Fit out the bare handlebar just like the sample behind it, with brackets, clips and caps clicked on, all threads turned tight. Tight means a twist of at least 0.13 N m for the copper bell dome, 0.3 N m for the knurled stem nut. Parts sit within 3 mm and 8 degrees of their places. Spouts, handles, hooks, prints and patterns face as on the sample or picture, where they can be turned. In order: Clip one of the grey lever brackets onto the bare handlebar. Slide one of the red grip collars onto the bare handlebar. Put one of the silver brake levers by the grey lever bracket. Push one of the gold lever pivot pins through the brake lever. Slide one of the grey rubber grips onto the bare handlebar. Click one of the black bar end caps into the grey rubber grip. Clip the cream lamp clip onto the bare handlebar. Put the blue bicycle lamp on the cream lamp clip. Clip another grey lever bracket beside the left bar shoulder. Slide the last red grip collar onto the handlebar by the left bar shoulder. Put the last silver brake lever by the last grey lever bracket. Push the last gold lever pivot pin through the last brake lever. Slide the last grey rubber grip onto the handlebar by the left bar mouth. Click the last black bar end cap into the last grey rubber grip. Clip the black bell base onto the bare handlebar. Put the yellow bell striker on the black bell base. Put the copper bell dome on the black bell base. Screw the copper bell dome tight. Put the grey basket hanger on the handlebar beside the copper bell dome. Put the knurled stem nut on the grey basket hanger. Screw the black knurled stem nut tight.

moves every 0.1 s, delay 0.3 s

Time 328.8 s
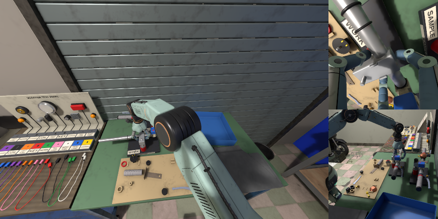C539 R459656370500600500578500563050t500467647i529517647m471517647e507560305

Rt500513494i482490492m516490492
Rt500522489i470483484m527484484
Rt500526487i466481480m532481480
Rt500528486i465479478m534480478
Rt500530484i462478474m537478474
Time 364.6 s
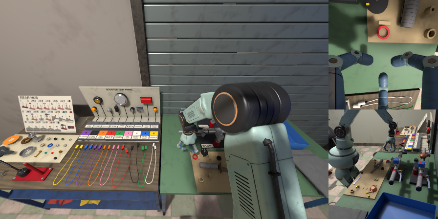C539 R538663349513598487456494410035t500472632i521512632m479512632e540537300

R517511495501496506500
R511512497501497504500
R506512499
R502508500
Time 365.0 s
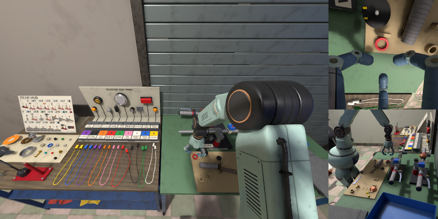C539 R547667347500600491465491407039t500472633i524514632m476514633e548536300

hold
hold
R502512500501497500500
R503524501501494501500
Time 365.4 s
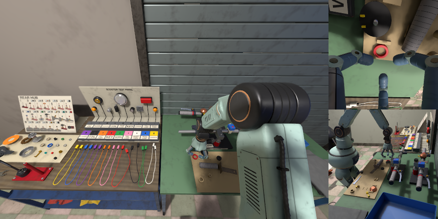C539 R550672347497600491467491406039t500472633i524514632m476514633e551538302

R502525502500495501500
R501519502500498500500
R499512501
R498506502
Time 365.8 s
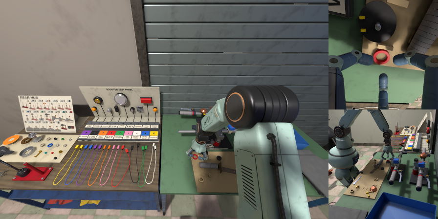C539 R550678347497600492472491404039t500472633i524514632m476514633e551541305

R497503504
R497503505
Ri501500502
R499502501
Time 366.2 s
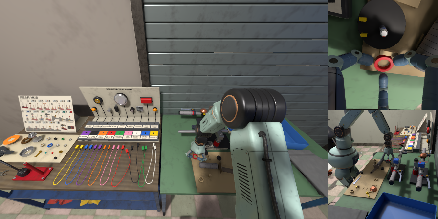C539 R550682348498600492473491404039t500472633i524514631m476514633e551545309

hold
Ri501499503
R499502500
R497502500
R494502500i501499503
hold
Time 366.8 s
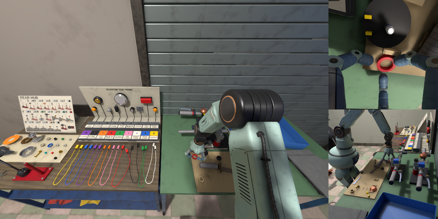C539 R549682349498600492472491404039t500472633i524515631m476514633e550546309

hold
R500499499i499500499
hold
R500500500t500505500i493497498m504497500
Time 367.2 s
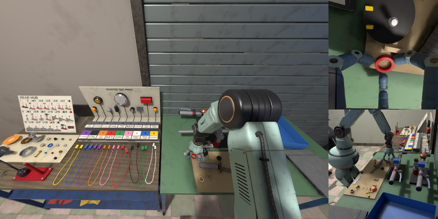C539 R548683349498600492473491404040t500472633i525514634m476514633e549546309

Ri494497499
Rm505497500
Rt500498500i500500499m505498500
Rt500499499i499499499m501500499
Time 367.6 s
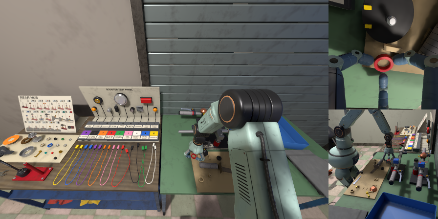C539 R548683348497600492473492404039t500473633i524514634m476514633e549546309

Rt500501499i496497498m503499498
Rt500504498i493496497m505497497
Rm505497497
Rt500504498
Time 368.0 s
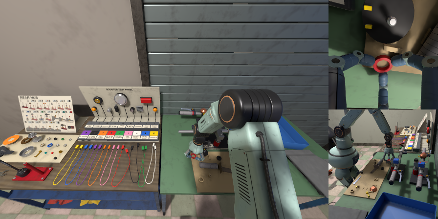C539 R548683349497600492473492404031t500475633i521512633m481511633e550546309

hold
R500499500
R500496500
R500493500
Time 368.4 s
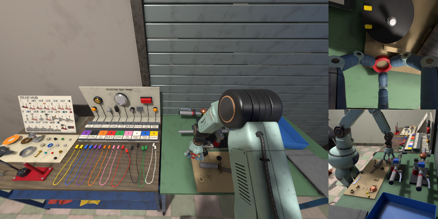C539 R548683349497600492473491404029t500476632i519511633m482510632e550546309

R500488500
R500485500
R500489500
hold
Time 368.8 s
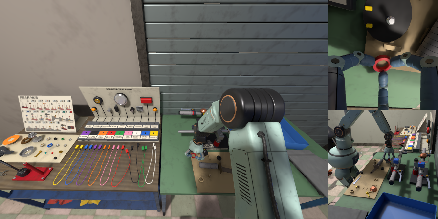C539 R548681349497600492473492404028t500476632i518511632m482511632e550544308

hold
hold
R500506501
R501511501
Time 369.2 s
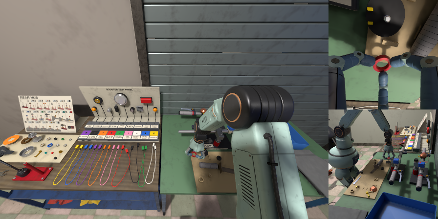C539 R548677349497600492473492404028t500476632i518511632m482511632e550542305

R501513501
R500511500
R500506499
R500503499
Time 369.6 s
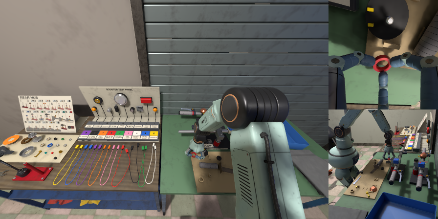C539 R548680349497600492473491404028t500476632i518511632m482511632e550543307

R500501500
hold
Ri496497498m504497498
R500501500t500501499i499499499m501499499
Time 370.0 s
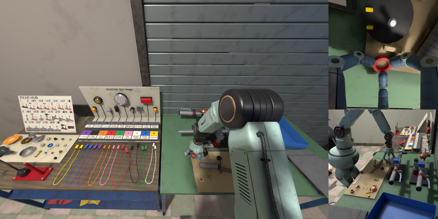C539 R548682349497600492473492404028t500476632i518511632m481511632e550545309

Rt500499500i501501500m499501500
R500502500t500497500i503502500m497502500
R500503500t500497500
R500503500
R500502500t500501500i502501500m498501500
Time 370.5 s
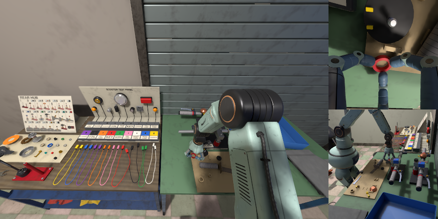C539 R548682349497600492473491404029t500475632i518511632m481511632e550545309

Rt500501500i502501500
R500501500
hold
Rt500500501
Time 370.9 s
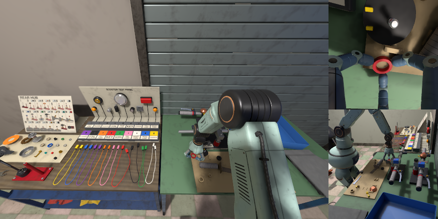C539 R548683349497600492473492404036t500473632i522513632m478513632e550546309

Rt500505501i496497500m504498500
Rm504498501
hold
Rt500499500i499500500m501500500
Rt500501499i497498498m503498498
Rt500504497i494497496m506496495
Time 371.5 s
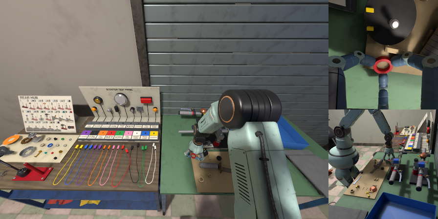C539 R548683349497600492473492404031t500476632i520512632m479512632e550546309

Ri493496496m507496496
hold
R500500500i494497497m506497497
R500497500
R500492500
R500487500
R500485500
R500490500
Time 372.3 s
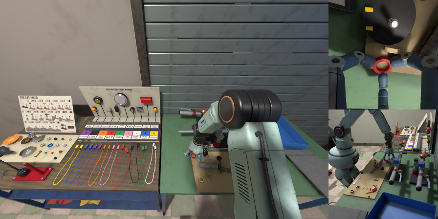C539 R548683349497600492473491404029t500476632i519511632m481511631e550546309

hold
R500500500
hold
R500497500500501499500
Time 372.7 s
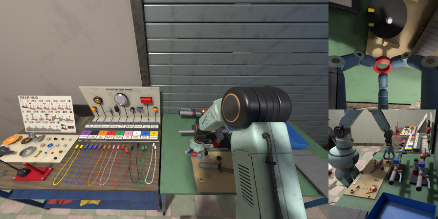C539 R548678349497600492473492404029t500476632i519511632m481511631e550542306

R497483501500503497500
R493469503500505493500
R484471508501511485500
R477481512503517478500
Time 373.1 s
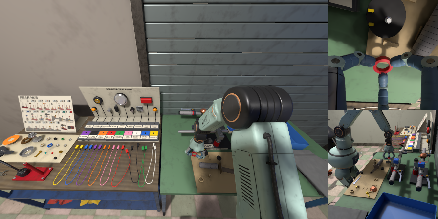C539 R548676349498600492471492405029t500476632i519511632m481511631e549542306

R475490513505520475500
R476493513507521474500
R477496512509519474500
R478497511511518475500
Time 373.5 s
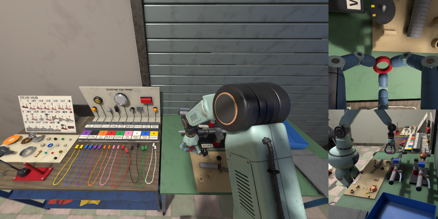C539 R541665353521598493453504412029t500476632i519511632m481511631e541538301

R479497512513518475500i495496497m505496497
R481496512515516475500
R481496513516515475500
R482496514518514476500
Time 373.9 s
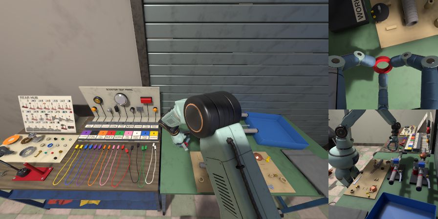C539 R532663358554584495437536431029t500476632i519511632m481511631e526547305

R484496515519512476500
R486496518519510476500
R488495522521508476500
R492494525521507477500
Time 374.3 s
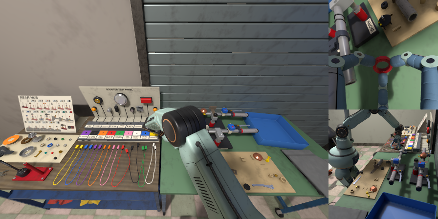C539 R525660364580560498445572458029t500476632i519511631m481510631e512562310

R496497529518505481500
R500501529513502486500
R503502519507501492500
hold
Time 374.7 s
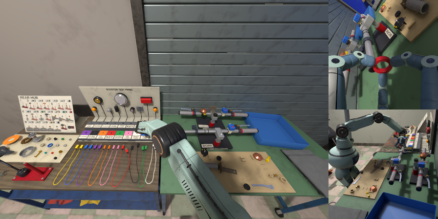C539 R520657373595530500471595490029t500476632i519511631m481510631e502586314

hold
hold
R500501501500499500500
hold
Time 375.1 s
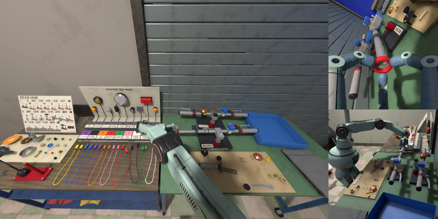C539 R521657380598520501480598499029t500476632i519511631m481510631e501602316

R504502501500498500500t500506497i493495496m507496496
R510503502500496502500m508495496
R512503502500496503500
R509502501
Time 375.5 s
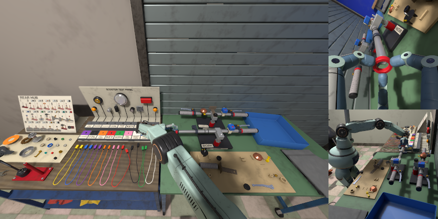C539 R521657380598520502480598499029t500476632i519511631m481510631e501601316

R505503501
R504505502
R504505502500501498500
R504503502500503494500
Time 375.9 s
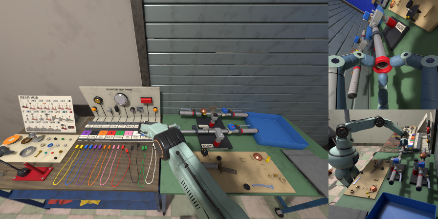C539 R524658381597522507478597498029t500476632i519510631m481510631e503595316

R505503501499503493500
R507502501
R508501501
hold
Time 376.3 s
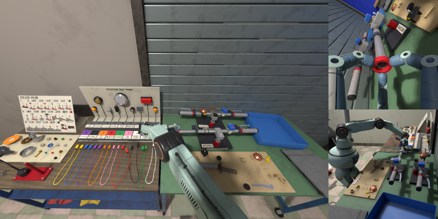C539 R525658381598517504483599499029t500475631i520509631m482509631e503600317

hold
R504502501
R503502501
R503502501
hold
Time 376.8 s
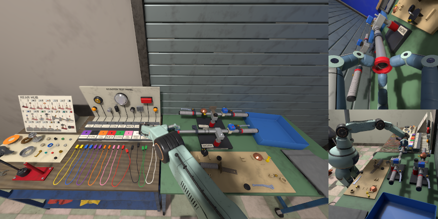C539 R525658381599515504485599498029t500476631i520510630m481510631e503602317

R503502501500500499500
hold
hold
R503502500
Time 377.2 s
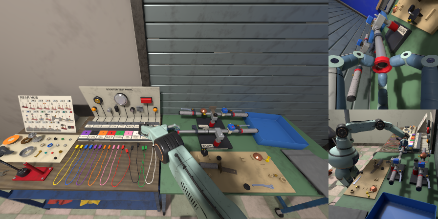C539 R525658381599515504485599498029t500476631i520510630m481509631e503603317

R503502499
hold
Ri493497498m507496496
hold
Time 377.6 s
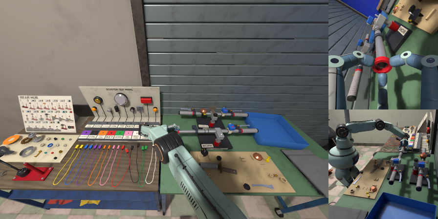C539 R525658381599514504486599498029t500475631i520509630m481509631e503603317

hold
R504501500500499500500t500511495i490495495m511494493
R505501500499497500500i489494494m512493492
R506501500494496500500
R507501500489497500500
R508501500487499500500
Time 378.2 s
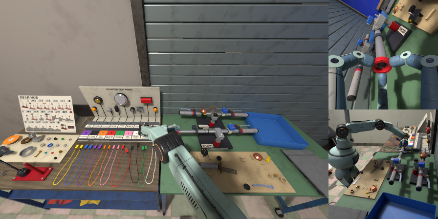C539 R525658381599514504486599498028t500476631i519510631m481509631e503602317

R510501501486500500500
R511501501485500500500
R511501501486500500500i488492493m514495493
R510501501491501500500
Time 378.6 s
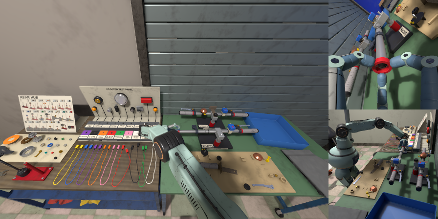C539 R525658381599515507486598485028t500476631i518511630m480509631e503599317

hold
hold
Rt500509497i486493492m512492493
R506501501500500500500
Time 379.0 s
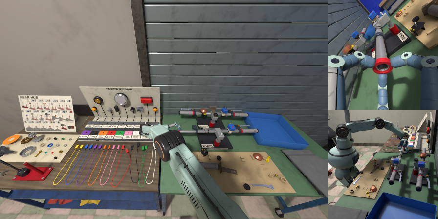C539 R527658381599516504486594468028t500477630i519511631m481510630e504600317

R509501501504500500500
R512501501507500500500
R514501501509500500500
R515501501509501500500
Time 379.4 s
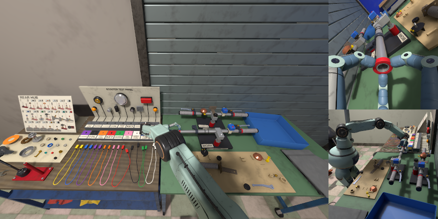C539 R527658381599516504486594467028t500477630i519511631m481510630e504600317

R516502502508501500500
R517502502507500501500
R514501501504500501500
hold
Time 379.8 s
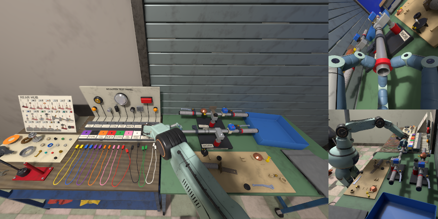C539 R530658381599515506486597479028t500478629i518512631m481510630e505597318

hold
hold
R512502502503501500500
R517502502506501500500
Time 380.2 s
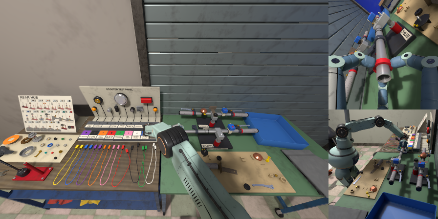C539 R532658381599515507486598485028t500478629i518512630m481510630e506594318

R520501502506500500500
R521501501505500500500
R521501502505501500500
R519501502504501500500
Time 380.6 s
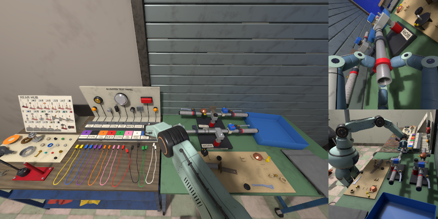C539 R534658381599515507486598490028t500478629i519512631m481510630e507594319

R515501501
R510501501501500501500
hold
R507501501
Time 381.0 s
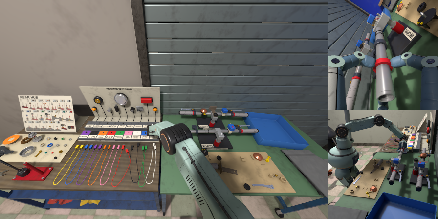C539 R539658381599514508486599496028t500478629i519512631m481510630e510591319

Rt500506498i490494494m510495495
R504501501t500502500i496498499m504498499
R502501501t500499500i501500500m499500500
R501501501t500497500i502501500m498501500
Rt500498500
